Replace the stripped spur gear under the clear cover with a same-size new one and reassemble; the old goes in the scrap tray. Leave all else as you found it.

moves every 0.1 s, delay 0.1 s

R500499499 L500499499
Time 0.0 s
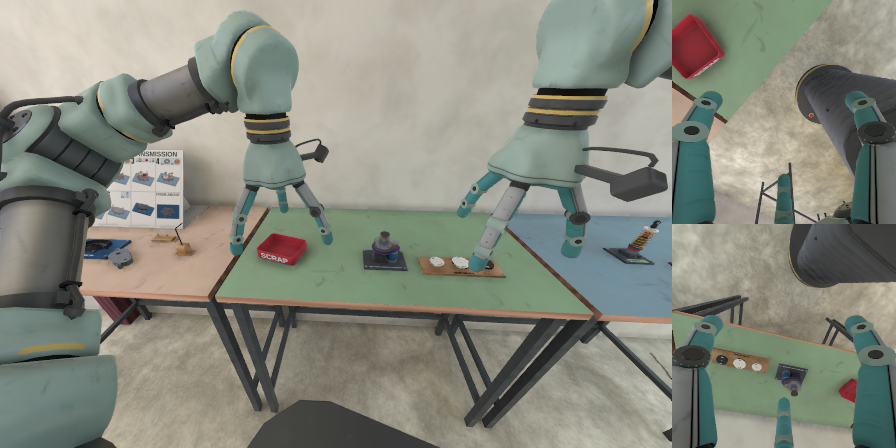C532 R559547316500600500406500533142t500418647i571541647m429541647e606510268 L476554333500600500594500467142t500582647i571459647m429459647e411519322 E519532

B503499502
B509497506
L501499499 B519494512
B529490519
R503501502 B538487525
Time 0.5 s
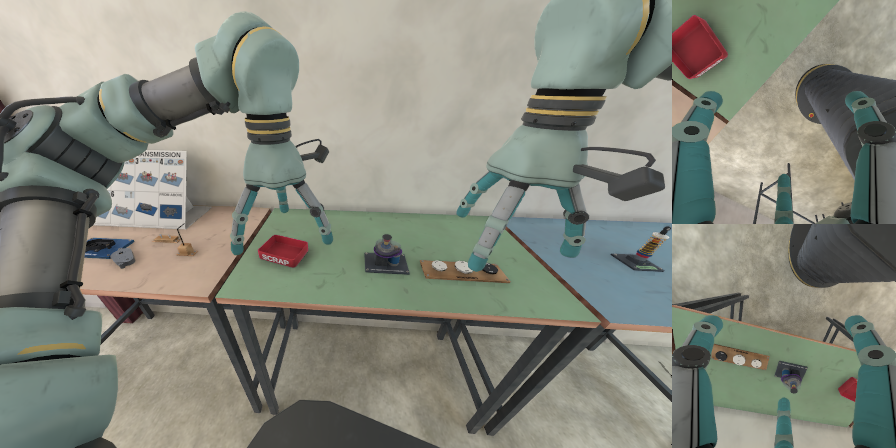C532 R559547317500600500406500533142t500418647i571541647m429541647e606511268 L476554333500600500594500467142t500582647i571459647m429459647e412519323 E519532

B545485529
B550484532
B553484534
B555484535
B554483535
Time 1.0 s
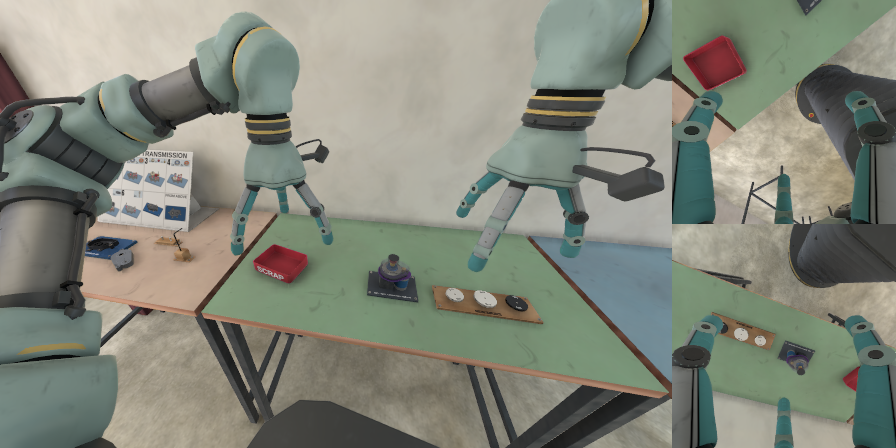C532 R559548316500600500406500533142t500418647i571541647m429541647e604510265 L476554333500600500594500467142t500582647i571459647m429459647e410519321 E519532

B552484534
B548485531
B542487527
B534489522
B525492517
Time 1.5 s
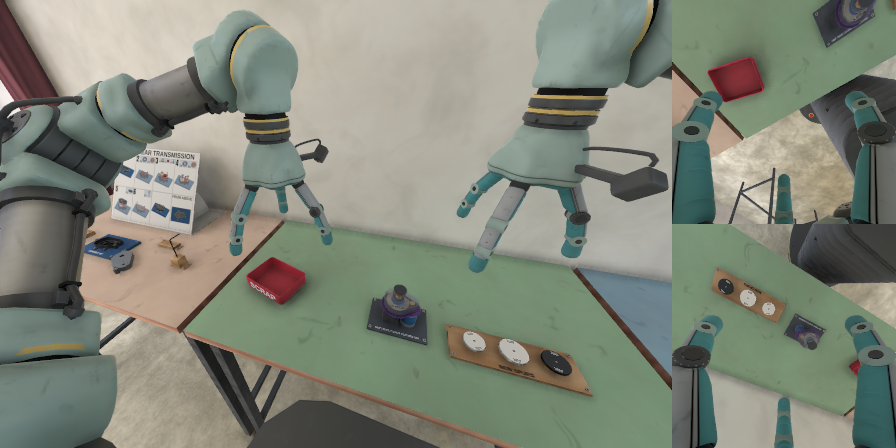C532 R559548315500600499406500533142t500418647i571541647m429541647e604510265 L476554332500600499594500467142t500582647i571459647m429459647e410519320 E519532

B516494510
hold
hold
hold
hold
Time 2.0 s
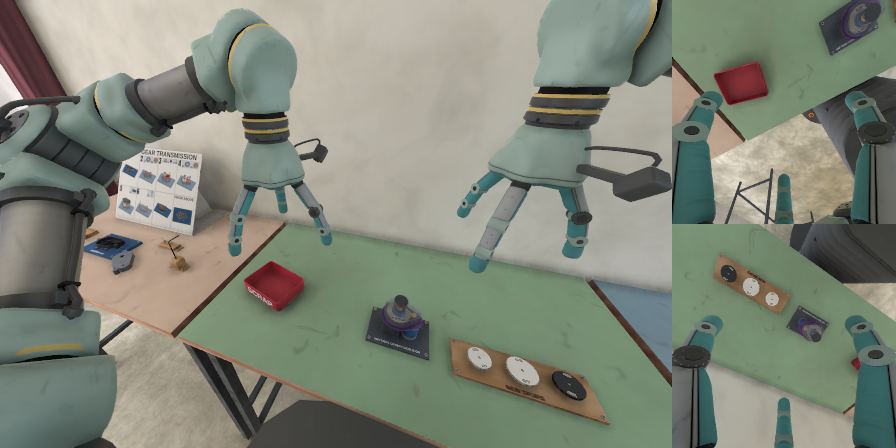C532 R559547315500600500406500533142t500418647i571541647m429541647e606510268 L476554332500600500594500467142t500582647i571459647m429459647e410519321 E519532

hold
hold
hold
hold
hold
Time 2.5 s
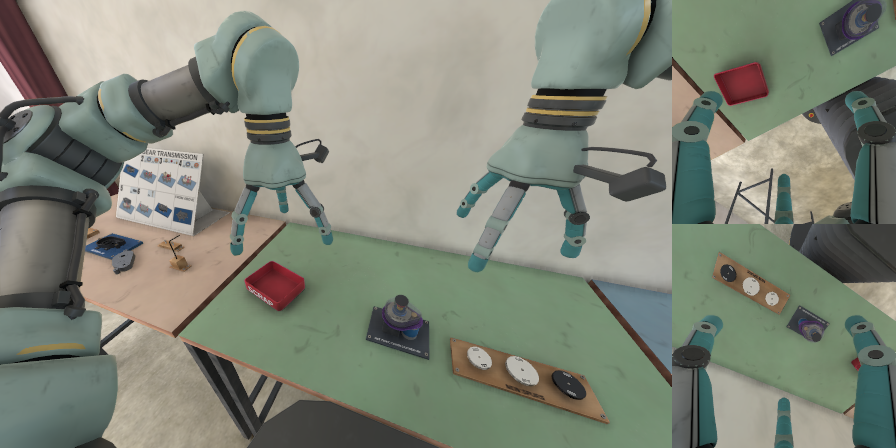C532 R559548316500600500406500533142t500418647i571541647m429541647e606510268 L476554332500600499594500467142t500582647i571459647m429459647e411519322 E519532

hold
hold
hold
E490509
E467529
E441552
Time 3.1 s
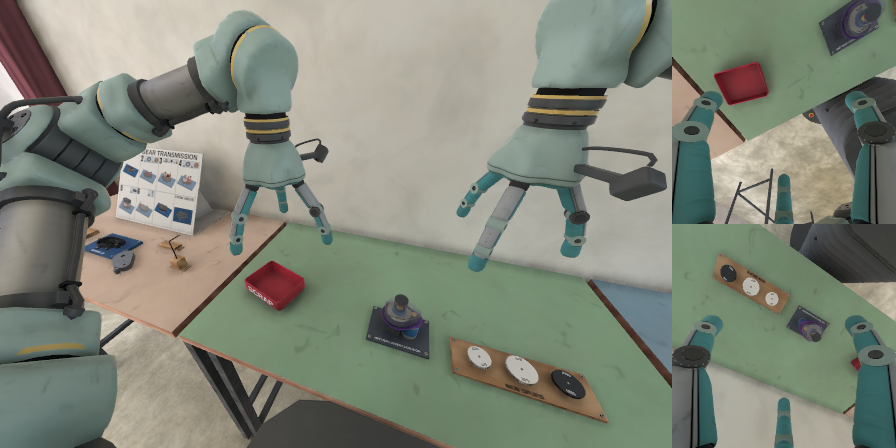C532 R558547316500600500406500533142t500418647i571541647m429541647e605510269 L475554332500600500595500468142t500582647i571459647m429459647e410519321 E519532

E427564
E435557
hold
hold
hold
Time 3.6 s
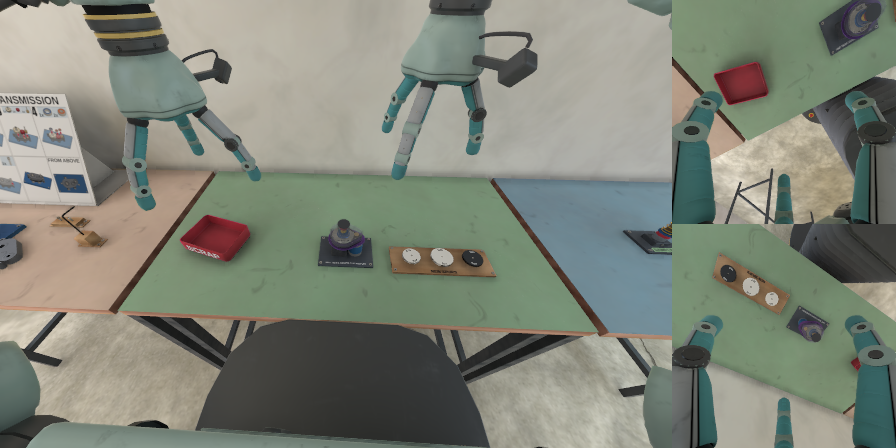C547 R529542332500600500400500503142t500418647i571541647m429541647e588504301 L445548323500600500600500497142t500582647i571459647m429459647e387513293 E502547

hold
hold
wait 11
R498502499500499500500t500507500i494496500m506496500 L500502500500502500500t500492500i493504500m507504500
R496505499500497500500t500512500i490494500m510494500 L499505501500506500500t500488500i489506500m511506500
R492509499500494500500t500511500i490494500m510494500 L498510503500510500500t500489500i490506500m510506500
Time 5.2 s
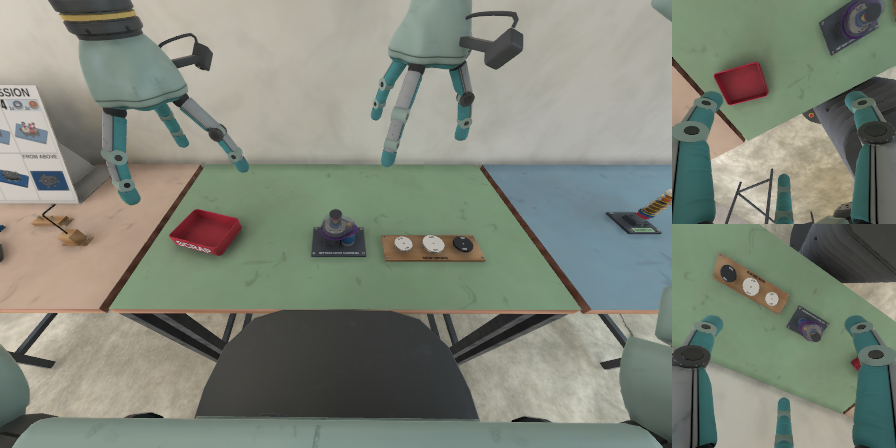C548 R527541333500600500400500501142t500420647i569540647m431540647e587504303 L443548322500600500600500499142t500580647i569460647m431460647e385513291 E500548

R489512499500492500500t500509499i491495499m509495499 L497513504500514500500t500491500i491505500m509505500
R485516499500489500500t500506500i491495500m509495500 L497516505500519500500t500494500i490506500m510506500
R483519500500486500500t500505500i490495500m510495500 L496517505500523500500t500495500i490506500m510506500
R482522500500483500500t500506500i490494500m510494500 L496517506500525500500t500495500i491505500m509505500
R481523500500481500500t500507500i490494500m510494500 L496517506501525500500t500493500i490506500m510506500
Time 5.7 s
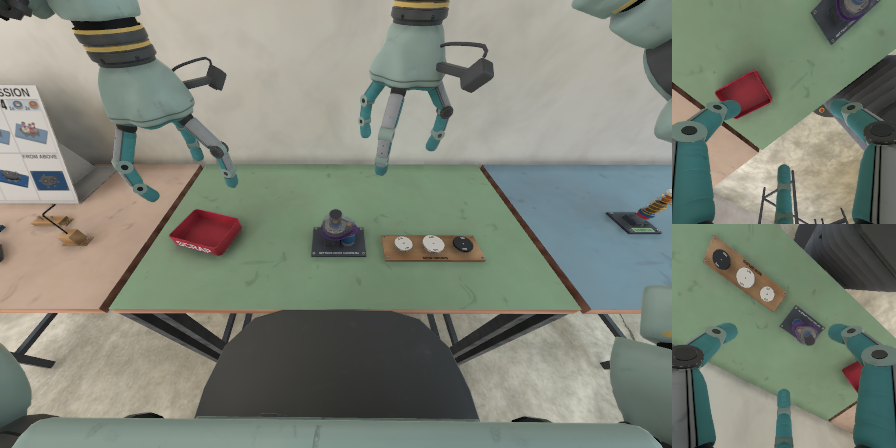C548 R521548333500600500401500487109t500435647i553531647m447531647e583508307 L442555324500600499597500475108t500565647i552470647m448470647e383516291 E500548

R480523500500479500500t500508500i490494500m510494500 L497516505501525500500t500492500i490506500m510506500
R480523500500478501500t500508500i490494500m510494500 L497516505501525500500t500492500i490506499m510506499
R479523500500478501500t500508500i490494500m510494500 L497515505500526500500t500492500i490506494m510506494
R480524500500477501500t500508500i490494500m510494500 L497515505500525500500t500491500i490506490m510506490
R480524500501477500500t500508500i489494500m511494500 L497516505500525500500t500492499i489506487m511506487
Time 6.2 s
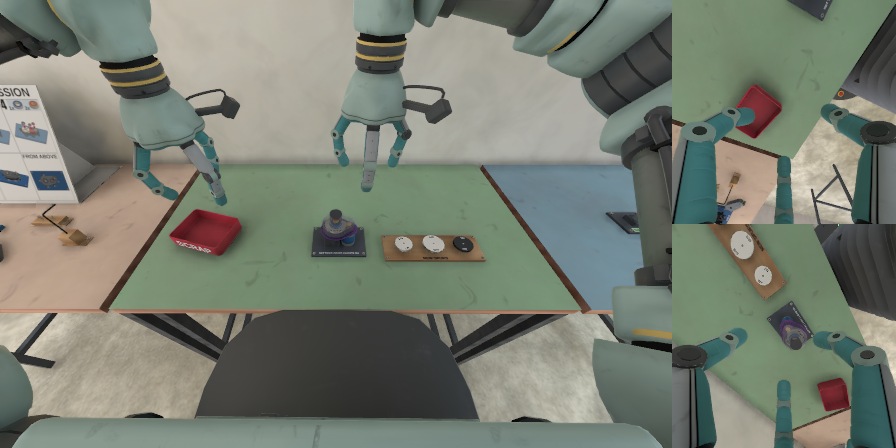C548 R512559334500600499411500455078t500447647i538522647m462522647e577514313 L440563327500600500579500438077t500553647i538478645m463478645e382520291 E500548

R481524500501478500500t500511500i489494500m511494500 L497517505500525500500t500489494i490505491m510505491
R481524500500479500500t500512500i495497500m505497500 L496517506500525501500t500488490i491505495m509505495
R483525500500479500500t500512500i496498500m504498500 L497517506501524500500t500488489i492504499m508505499
R486527500500481501500t500512500 L497516505501521500500t500488491i495503500m505503500
R490529499500482501500t500507498i488493496m512493496 L498514504500517500500t500491495
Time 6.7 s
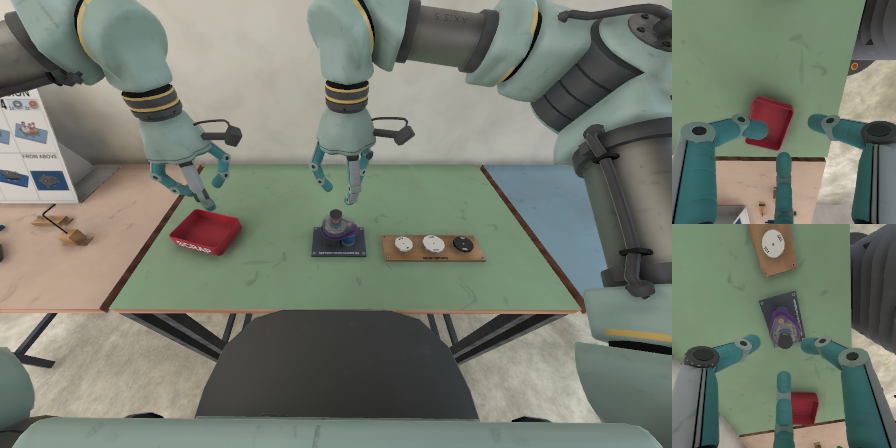C548 R502571335501600499432500427050t500463647i527515647m473515647e570520317 L438571331500600500548500412042t500536638i522487633m478487633e381523292 E500548

R494529499500486500500t500503500i499499500m501499500 L499510503500512500500t500493498
R497527499501489500500t500502500 L499506502500507500500t500495500
R499523499501494500500 L500503501500504500500t500498501
R500519499 Lt500497500
R501514499i501501500m499501500
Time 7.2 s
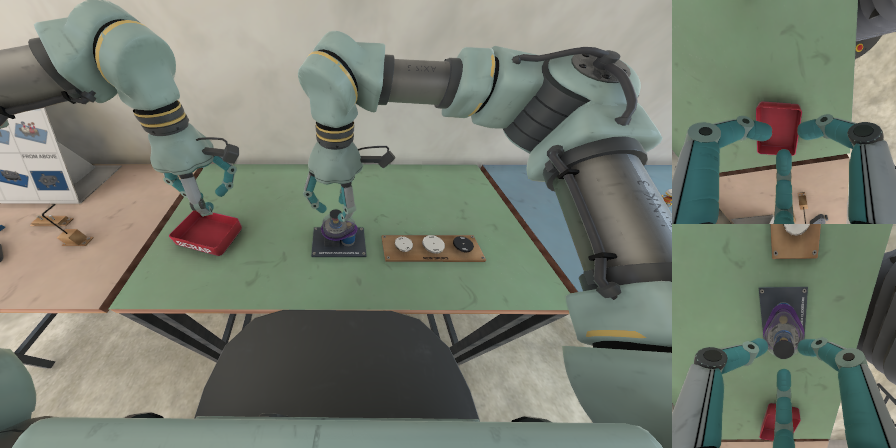C548 R499584335500600500449500414040t500471646i524513647m476513647e567527320 L436576332500600500531500405031t500525633i520488633m480488633e380526292 E500548

R501511499
R501508499
R501507499
hold
hold
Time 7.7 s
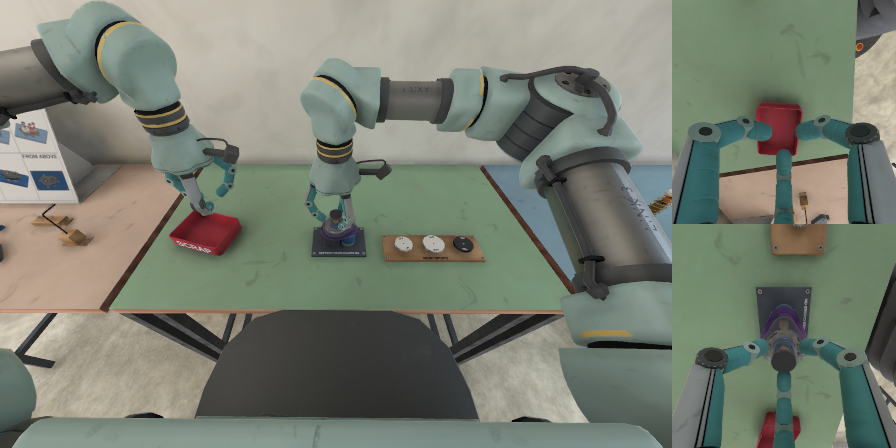C548 R499590335500600500450500414041t500471646i525514647m475514647e568531321 L437577333500600499531499405030t500523633i520488633m480488633e380526292 E500548

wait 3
R502498498 L501498498
L502497498
R502498498
L502498498
hold
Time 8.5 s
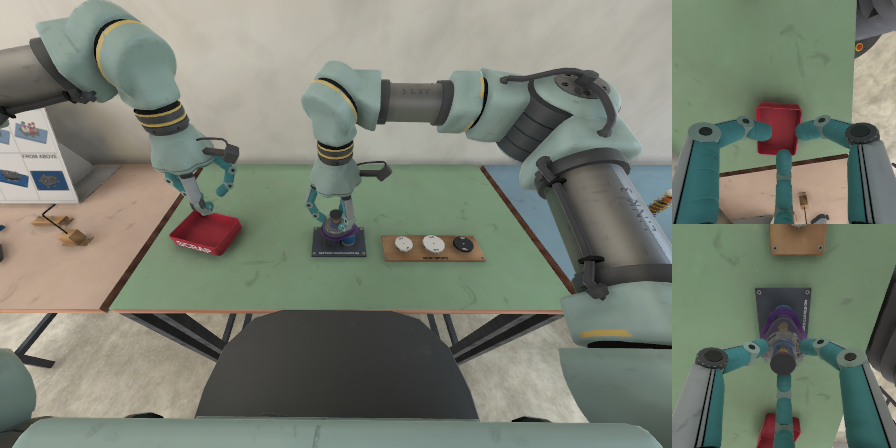C548 R499590335500600500449500414041t500471646i525514647m475514647e568532321 L437576332500600499531500405030t500523633i520488633m480488633e380526292 E500548

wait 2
Rt500504500i496497500m505497500
hold
Rt500505500i495497500
Rt500504500i495498500m505497500
Rt500504500i495498500m505497500
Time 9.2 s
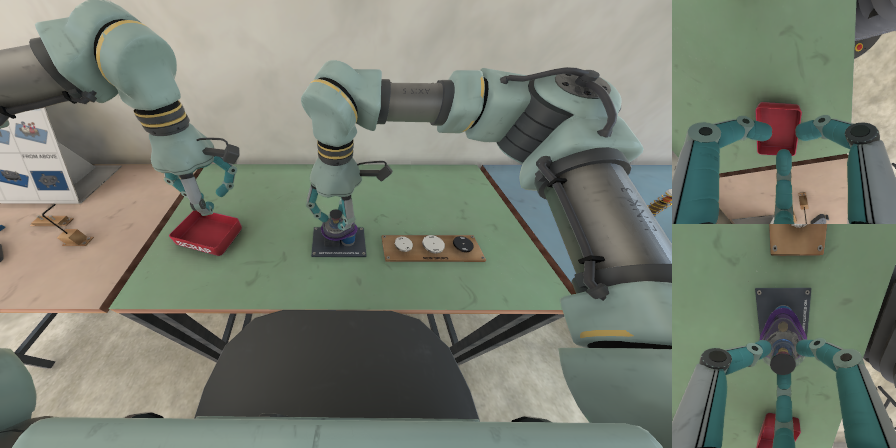C548 R499590335500600500449500414032t500475646i521512647m480512647e568532321 L437576332500600499531499405030t500523633i520488633m480488633e380526292 E500548

Rt500504500i495497500m505497500
Rt500505500i495497500m501500500
Rt500503499i495497498m506497498
Rt500513494i483490490m518489490
Rt500520489i475486483m526484482
R501497499t500519490i477486484m525485483
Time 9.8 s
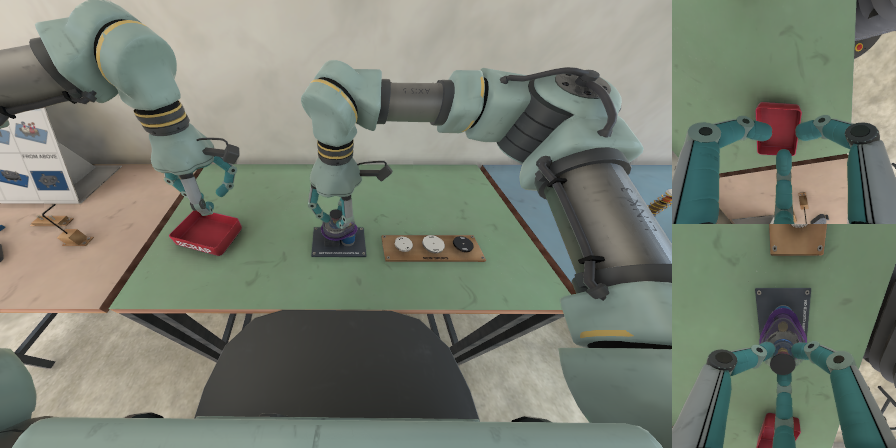C548 R499590335500600500449500414022t500480646i515509647m484510647e568532321 L437576332500600499531499405030t500523633i520488633m480488633e380526292 E500548

R501492499i478486485m524485484
R501488499
R501483499t500521489i475484482m527483481
R502479498t500520489i476485483m526483482
R501475498t500518491i478487486m523484485
R501472499m523484484
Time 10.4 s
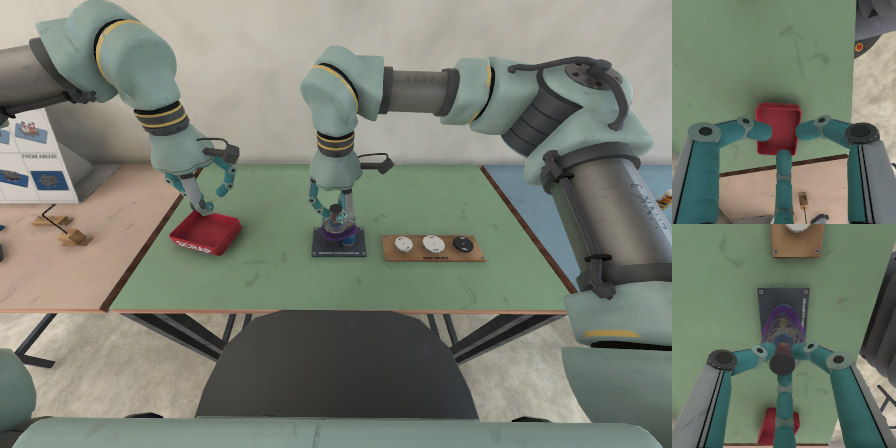C548 R499585335500600500449500414021t500480646i515509646m485510646e568528320 L437576332500600500531500405030t500523633i520488633m480488633e380526292 E500548

R501475499
R501482499
hold
hold
hold
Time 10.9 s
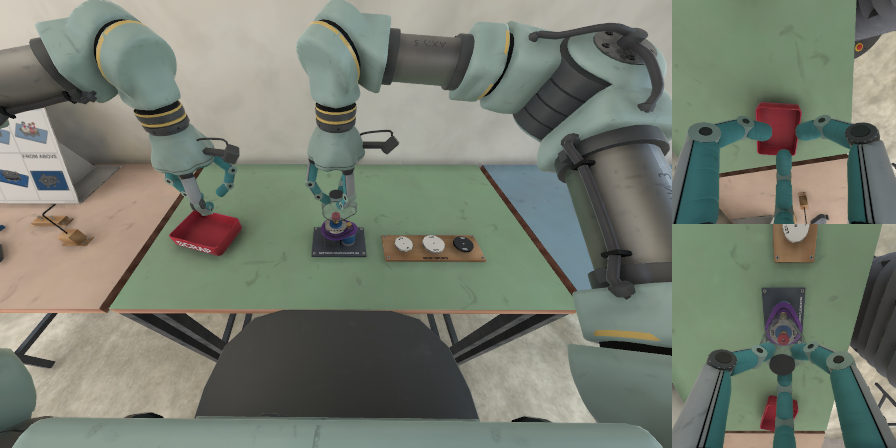C548 R499576335500600500449500414021t500480646i515509646m485510646e567522318 L437576332500600499531499405030t500523633i520488633m480488633e380526292 E500548

hold
Rt500519490m522483484
R505500501
R513502505
R526506511
R539510518
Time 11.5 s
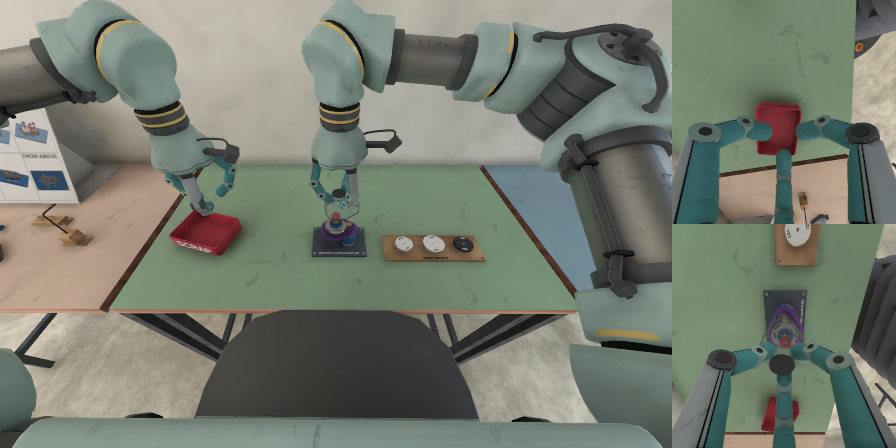C548 R502577336500600500450500414021t500480646i514509646m484510646e569522318 L437576332500600499531499405030t500523633i520488633m480488633e380526292 E500548

R548513522 L506498499
R553514525 L516498500500502500500
R555515526 L530498500500505500500
R555515526 L545498501500509500500
R552520524 L557497501501512500500
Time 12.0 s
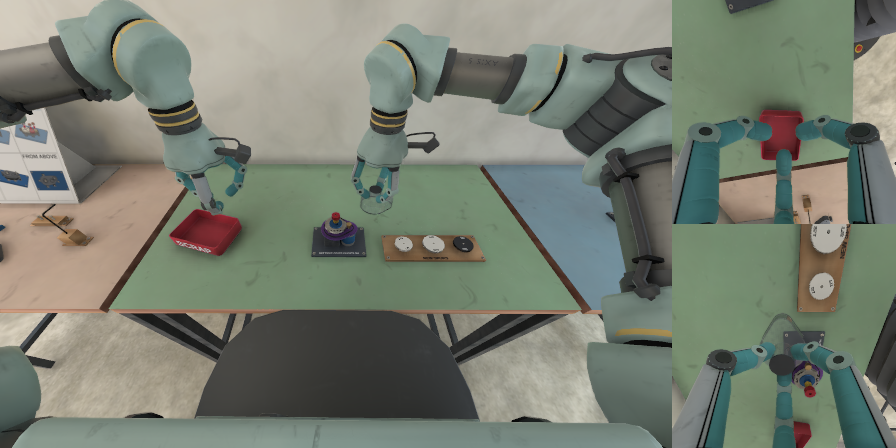C548 R524583347500600500449500414021t500480646i514509646m484509646e585526315 L443576332500600499527499404030t500523633i520488633m480488633e383525295 E500548

R544530520 L563497501501514500500
R532538514 L565497501500515500500
R517540507500499500500i479487487m522483484 L565498501500516500500
R505533502 L564497501500517500500
R500524499 L563497501500517499500
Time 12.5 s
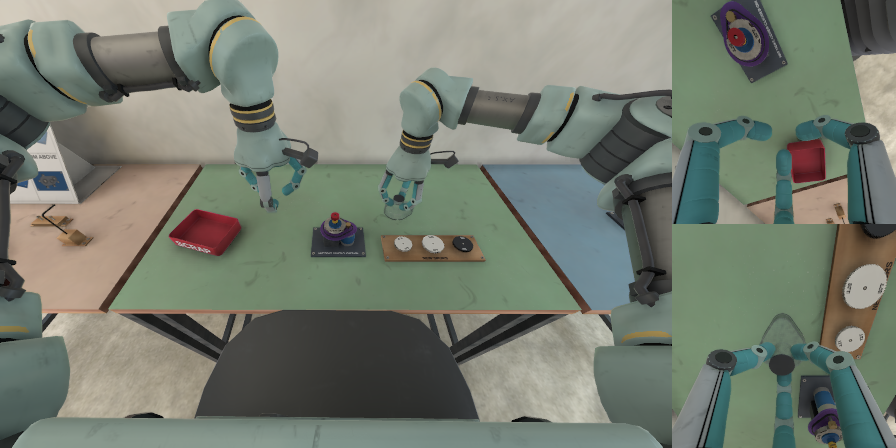C548 R539599355500600500450500413021t500480646i514509646m484509646e595535312 L472576334499600500504500400030t500523633i520488633m480488633e403521309 E500548

R499514498 L561501501500516499500e556502521
L557509501500514499500e553509519
L545517500501511500500
Rt500521489i478486485m524482483 L527521500501507499500
Rt500523487i475484482m526480480 L511519500501504499500
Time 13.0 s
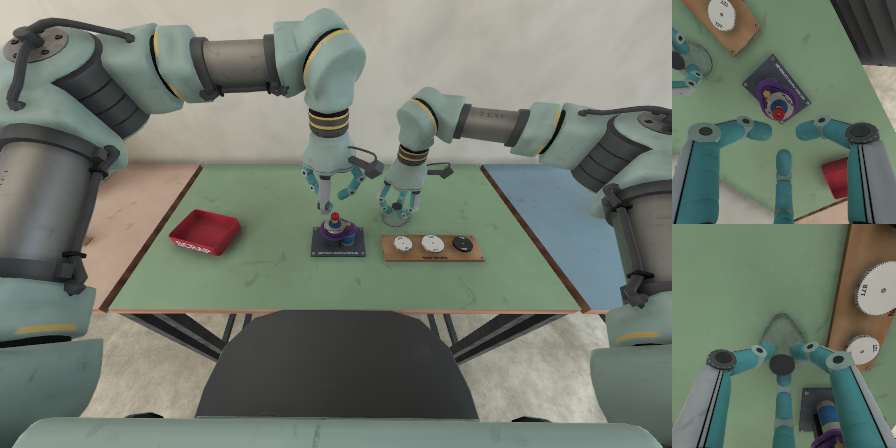C548 R539604354500600500450500413021t500480646i514509646m484509646e595540313 L497579334499600500482500402030t500523633i520488633m480488633e428522319 E500548

Rt500525485i473483479m529479476 L501511500500502499500
Rt500527484i471482478m530478475
Rt500522488i477485484m525481481
Rt500519490i481487487m522482484 L499499498
hold
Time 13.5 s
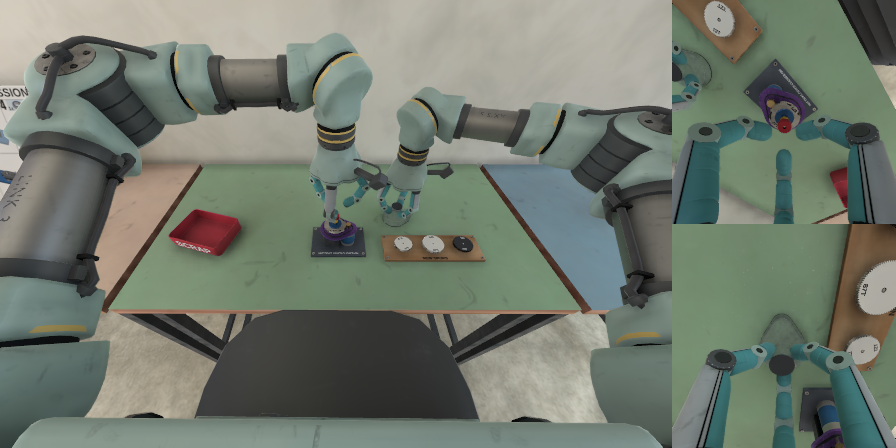C548 R539604354500600500450500413020t500480646i514509646m484509646e596540313 L499584335500600500479500402030t500523633i520488633m480488633e430525320 E500548

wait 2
R498500499 L498499499
hold
L498499499
Rt500523488i478486485m525481482
Rt500525486i475484482m527479479
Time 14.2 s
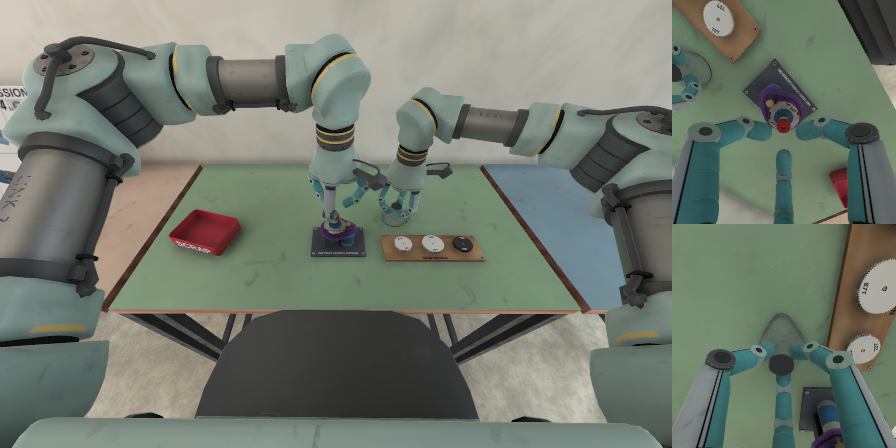C548 R539604355500600500450500413021t500480646i514508646m484509646e595540313 L499584335500600500479500402030t500523633i520488633m480488633e430525320 E500548

Rt499527484i472483479m530478475
Rt500522488i477486484m525482482
R499499499t500509496i491494495m510492494 L499502500500503500500
Rt500499500i501500500m499500500 L499505500500507500500
R499497499t500498500i502501500m498501500 L499510500500513500500
R500493499t500497500i503501500m498501500 L499513500500518500500
R500483499t500496500i503502500m497502500 L500513500500519500500
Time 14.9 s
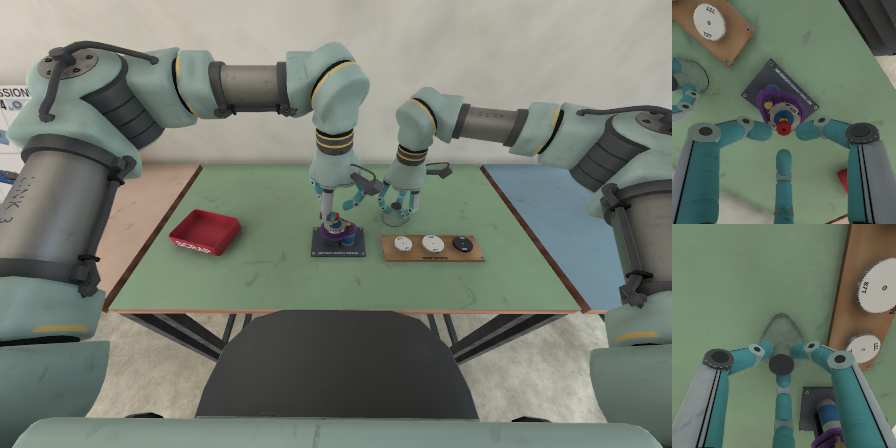C548 R538604354500600500450500413026t500477646i516509646m482510647e595540313 L498586335500600500469500405030t500523633i520488633m480488633e430526320 E500548

R500471498500502500500t500488500i512507500m489507500 L500511499500517500500
R506459493500508500500t500485501i516509501m485509500 L500508498501513500500
R514452486500515500500t500489501m488507500 L499506498501509500500
R526455476500522500500t500495500 L499505499500507500500
R535465467500526500500 L499505499500506500500
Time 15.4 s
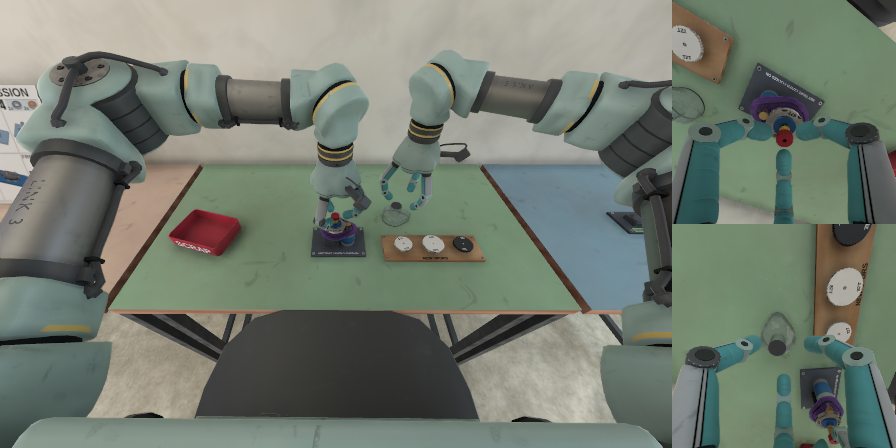C548 R542588352500600500440500420058t500462647i531518647m468518647e597532310 L498591335499600500448500414030t500523633i520488633m480488633e430528321 E500548

R541481463500527500500
R540493464500525500500 L500501499
R528506474499518500500
R514515486499512500500
R503514495499506499500
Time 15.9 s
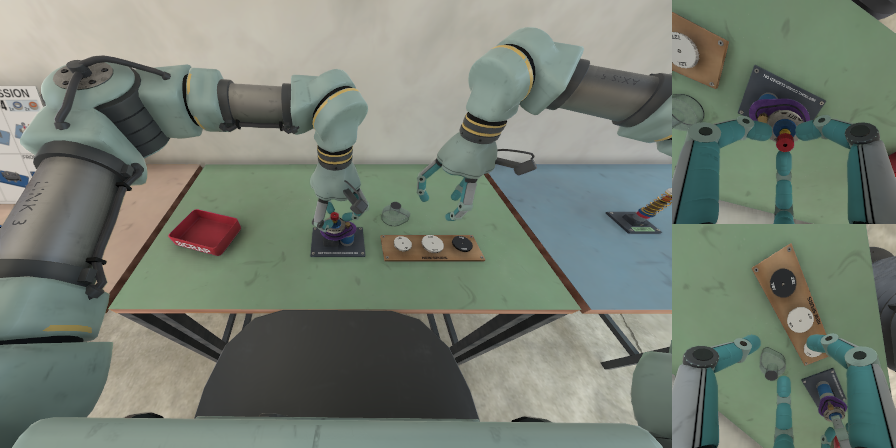C548 R558583338499600500415500447061t500461646i533519647m467519647e614530297 L498593335499600500444500417030t500523633i520488633m480488633e429529321 E500548

R499507499
hold
hold
hold
hold
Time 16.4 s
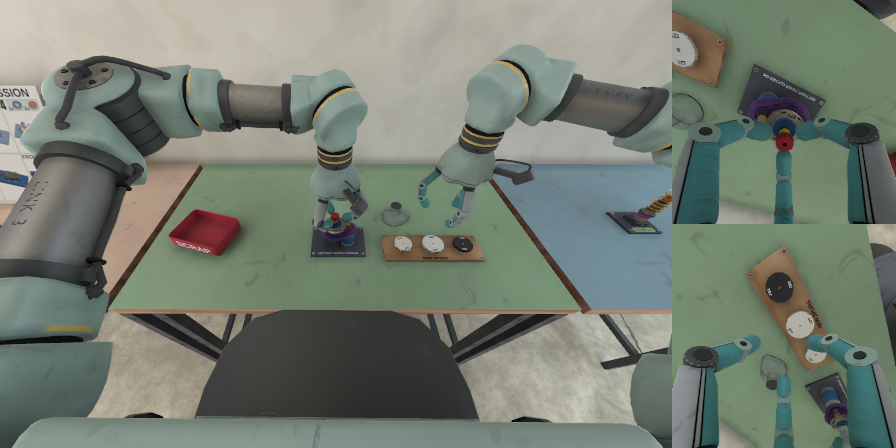C548 R558587337500600500413500450061t500461646i533519647m467519647e615532297 L498593335499600500445500417030t500523633i520488633m480488633e430529321 E500548

Lt500497500i497502500m503502500
L499499499500499500500t500495500i496503500m505503500
Li495503500
L499499499500498500500t500496500i495503500m505503500
L499499499500496500500t500496500i495503500m505503500
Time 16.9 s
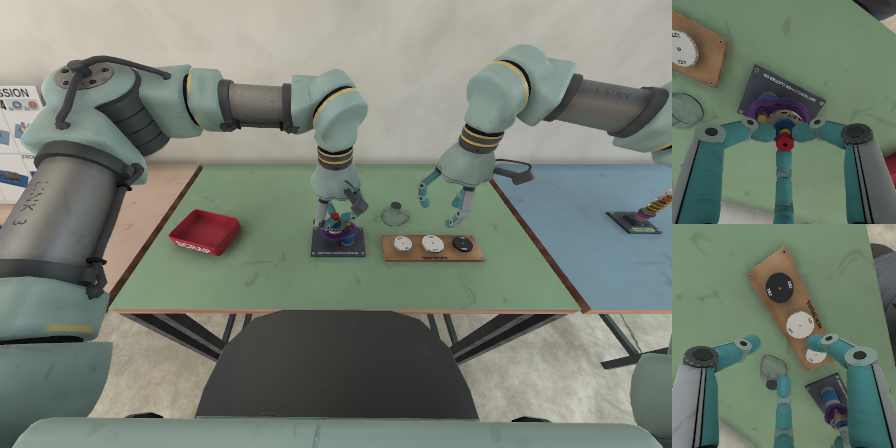C548 R558587337500600500413500450061t500461646i533519647m467519647e615532297 L498593335499600500445500416020t500518633i516491633m485491633e430529321 E500548

L499499499500489500500t500496500i495503500m505503500
L499499499500471500500t500500499i499500499m501501499
L499499499500452499500t500496496i493504494m507504494e499512503
L498499499500443499500t500491493i487507489m513508489
L498498499500447500500t500488492i483509487m516511486
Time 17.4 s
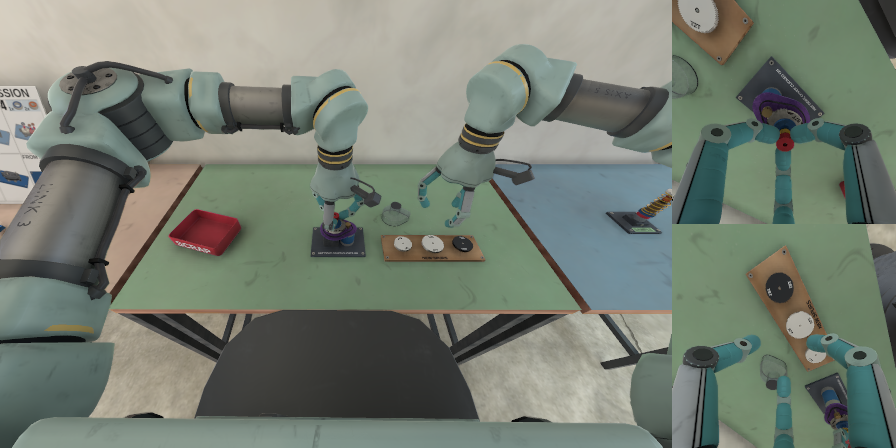C548 R558587337500600500413500450061t500461646i533519647m467519647e615532297 L498593335500600500484500401014t500516632i512494632m488492633e430531322 E500548

L499498498500465500500i484507488
L499498498500483500500t500490494i486506490m512509490
Lt500493496i489504493m509508493
Lt500492495i487505492m511509492
Lt500490494i486506490m512510490
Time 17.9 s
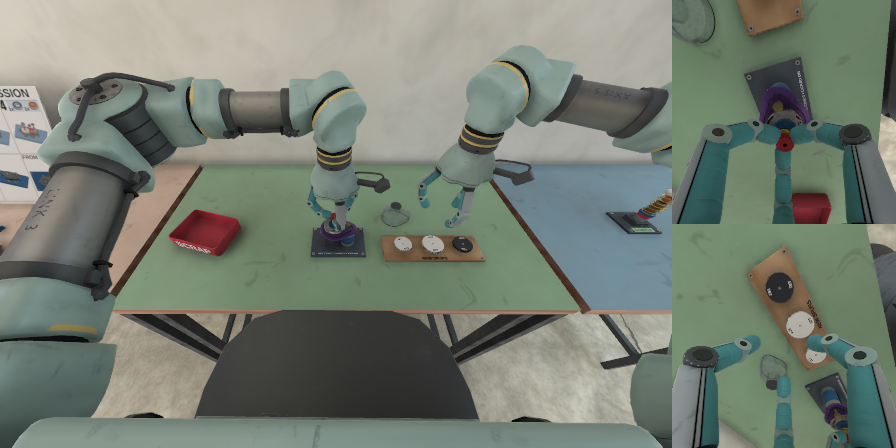C548 R558587337500600500413500450061t500461646i533519647m467519647e615532296 L498593335500600500525500403013t500515632i512494632m489492632e429534322 E500548

L499498498500498500500t500490493i485507489m513510488
L499498498500488500500t500491494i486506490m512510490
L499498499500475500500t500492495i487505491m511509491
L499498498500457500500e500511502
L499498498500444500500t500493495i488505492m510509492
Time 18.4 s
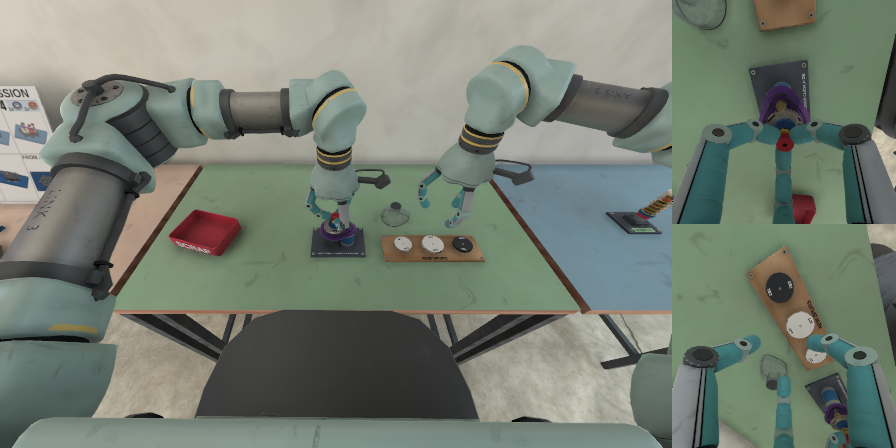C548 R558587337500600500413500450061t500461646i533519647m467519647e615532296 L498593335500600499543500410012t500515632i512494632m488492632e429534322 E500548

L499498498500437500500i489505492
L499498498500435500500t500493496i489505493e502517503
L499498498500435500500i489504493m509508492
L499498498500434500500
L500498499500434500500
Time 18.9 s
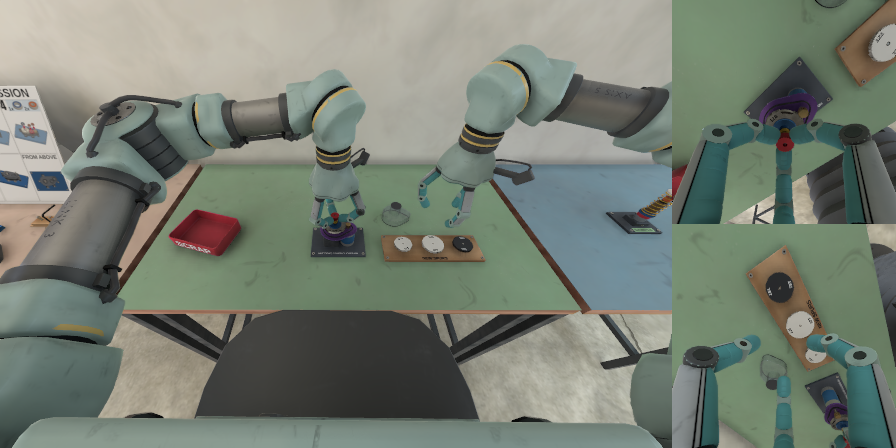C548 R558587337500600500413500450061t500461646i533519647m467519647e615532296 L498593335500600499597500477013t500515632i512494632m488493632e429541323 E500548

L500498499500434500500i490504493e503517502
L500498499500435500500
L500498499500435500500
L500498499500434500500e506519502
L500498499500434500500e506516501
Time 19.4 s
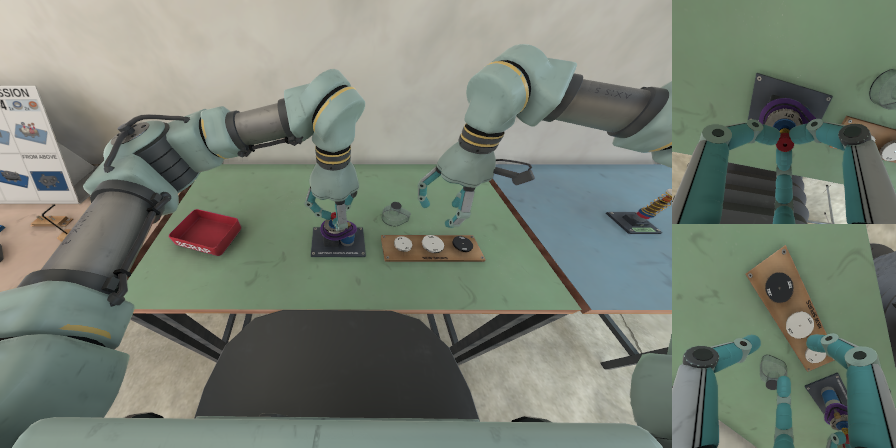C548 R558587337500600500413500450061t500461646i533519647m467519647e616532297 L498593335500600500561500579013t500515632i512493632m487493632e430548324 E500548

L500498499500434500500e504510502
L500498499500435500500e502503501
L500498500500434500500e502500501
L500498500500434500500e502499501
L499498500499434500500e501500501
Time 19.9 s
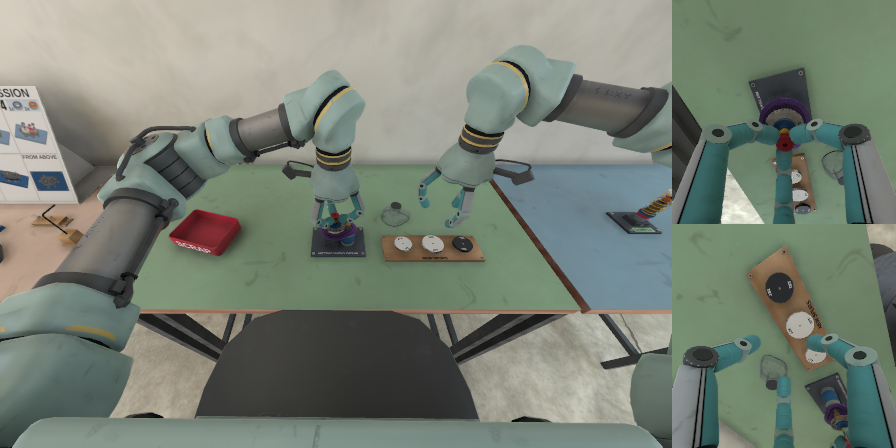C548 R558587337500600500413500450061t500461646i533519647m467519647e615532297 L498593335500600500462500592013t500515632i512493632m488493632e431553324 E500548

L499498500499435500500e501500501
L499498500500435500500e501500501
L499498500500434500500e501499501
L499498500500434500500
L499498500500434500500
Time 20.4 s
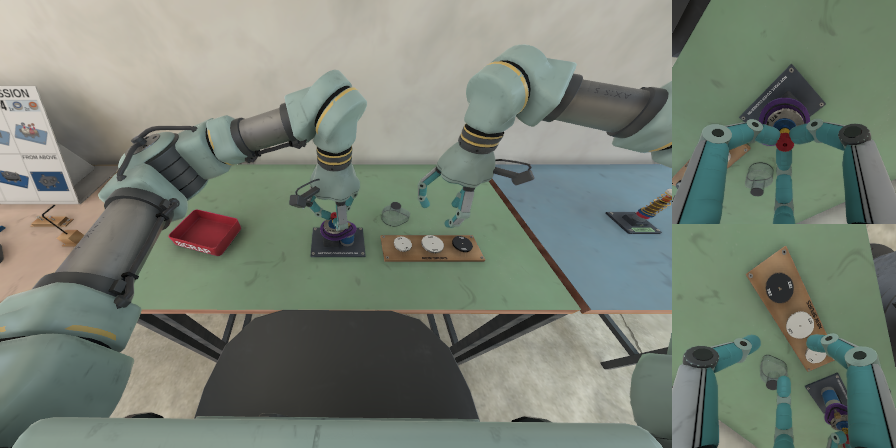C548 R558587337500600500413500450061t500461646i533519647m467519647e615532297 L498593335500600500401500514013t500515632i512493632m488493632e431553324 E500548

L499498500500434500500
L498498500500436499500
L498498500500445499500
L498498500500458500500
L498498499500475500500
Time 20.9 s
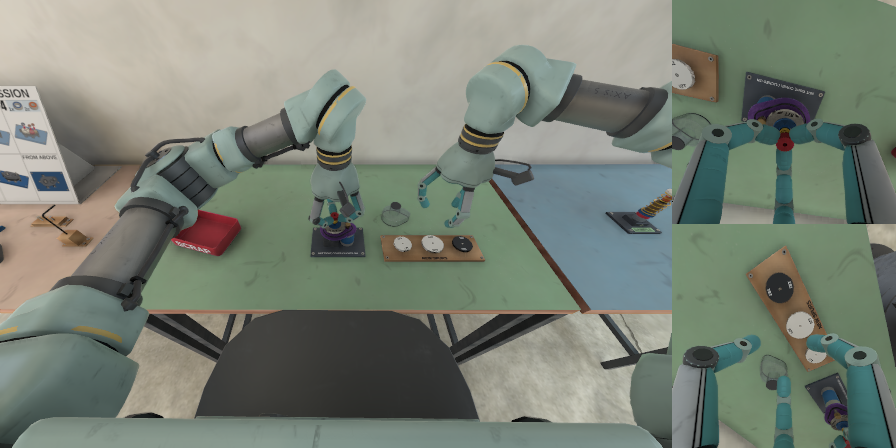C548 R558587337500600500413500450061t500461646i533519647m467519647e615532297 L498593335500600500433500426013t500515632i512493632m488493632e433558325 E500548

hold
hold
hold
Lt500495497i493504495m507506495
L499498499500503500500t500498499i497501499m503502499
L499498499500509500500t500501500i501500500m499500500
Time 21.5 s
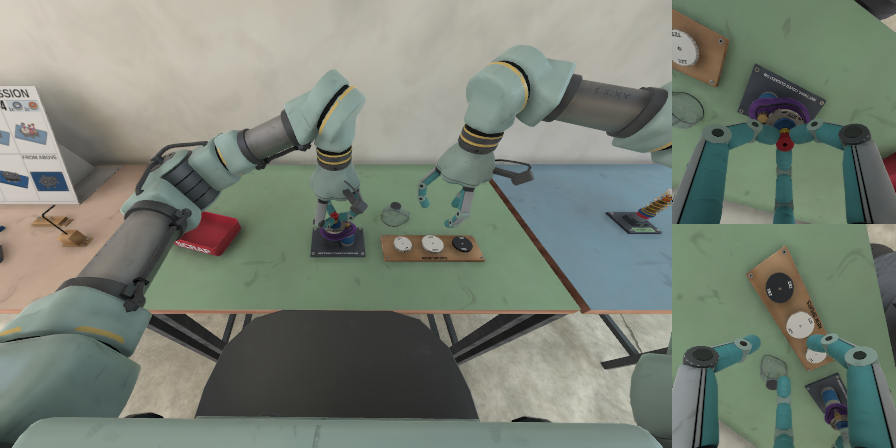C548 R558587337500600500413500450061t500461646i533519647m467519647e615532297 L498593335500600500445500417013t500516632i512493632m488493632e434560324 E500548

L499498499500519500500t500502500i501499500m498499500
L499499499500536500500t500503499i502498499m497499499
L499499499500552500500t500504499i503498499m497498499
L499498499500562500500
L499498498500565500500t500501500i503499500m498499500
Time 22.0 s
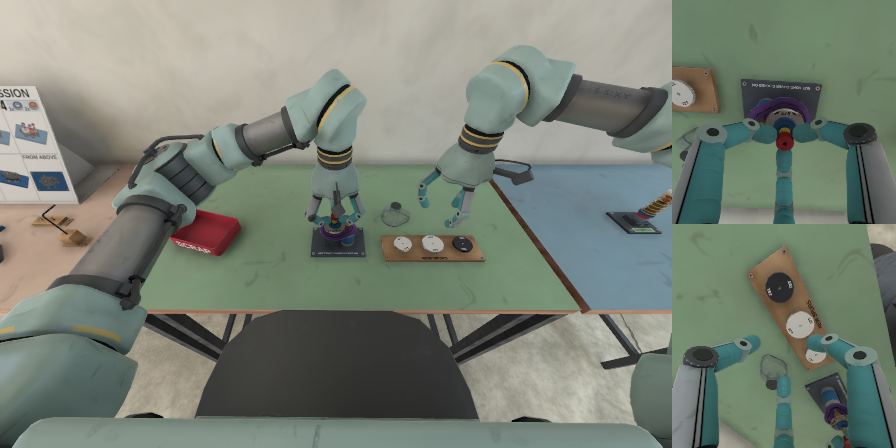C548 R558587337500600500413500450061t500461646i533519647m467519647e615532297 L498593335499600500411500454021t500520632i515491632m484491632e433557325 E500548

L499498498501566500500
L499499498501566500500
L499499499500566500500
L499499499500565500500
L499498499500565500500
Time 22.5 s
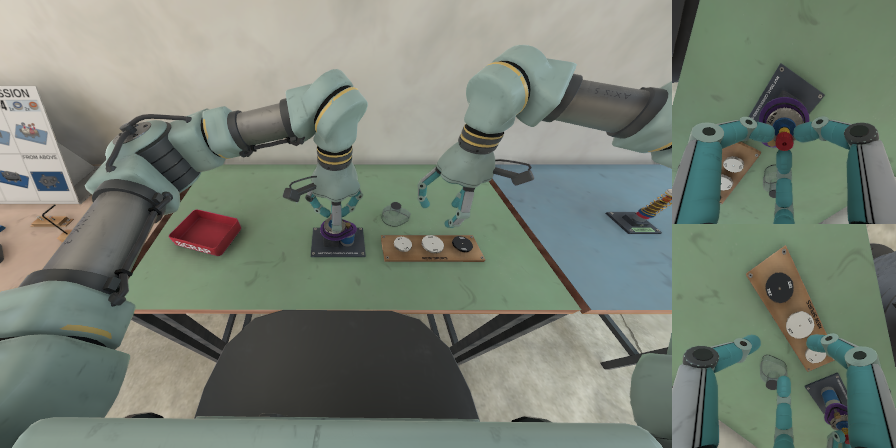C548 R558587337500600500413500450061t500461646i533519647m467519647e615532297 L498593335500600500416500554024t500520632i517490632m483490632e431548324 E500548

L499499498500565500500
L499498498500566500500
L498498499500565500500e497489498
L498498499500565499500
L498499499500565499500
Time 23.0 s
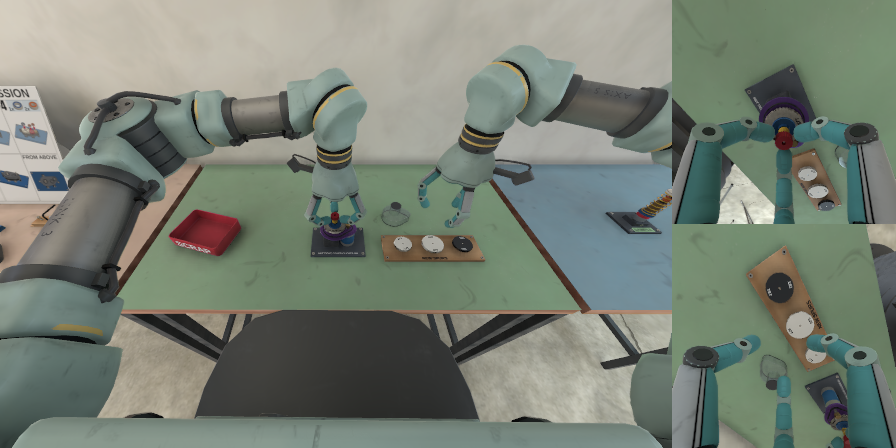C548 R558587337500600500413500450061t500461646i533519647m467519647e615532297 L498592335500600500503500600024t500520632i517490632m483490632e429540323 E500548

L499499499501566499500
L499499499501566500500
L499499499501566500500
L499498499500566500500
L499498499500565500500
